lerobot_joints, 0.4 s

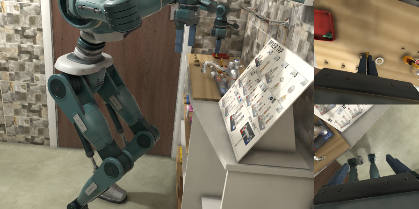R joints 91 37 -72 112 -82 107 -104, 397 -125 969, 0 0 -100, 0 -100 0, 110. L joints 69 91 -78 100 89 -81 31, 359 514 823, 1 0 -100, 37 -93 0, 5. Torso joints 304. Base. Camera 751 -1168 1204, -36 85 -38, 91 41 7
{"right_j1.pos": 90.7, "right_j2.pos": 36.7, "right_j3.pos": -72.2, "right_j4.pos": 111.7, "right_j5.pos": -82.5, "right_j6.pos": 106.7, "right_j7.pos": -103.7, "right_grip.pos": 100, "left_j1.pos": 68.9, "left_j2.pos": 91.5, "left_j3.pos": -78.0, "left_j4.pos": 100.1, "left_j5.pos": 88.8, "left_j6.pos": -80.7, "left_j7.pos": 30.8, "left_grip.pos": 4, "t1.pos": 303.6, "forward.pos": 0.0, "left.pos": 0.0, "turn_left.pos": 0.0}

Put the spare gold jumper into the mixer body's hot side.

{"right_j1.pos": 90.7, "right_j2.pos": 36.7, "right_j3.pos": -72.2, "right_j4.pos": 111.7, "right_j5.pos": -82.5, "right_j6.pos": 106.7, "right_j7.pos": -103.8, "right_grip.pos": 100, "left_j1.pos": 72.2, "left_j2.pos": 81.8, "left_j3.pos": -72.7, "left_j4.pos": 105.9, "left_j5.pos": 87.3, "left_j6.pos": -90.3, "left_j7.pos": 47.2, "left_grip.pos": 0, "t1.pos": 303.6, "forward.pos": 0.0, "left.pos": 0.0, "turn_left.pos": 0.0}
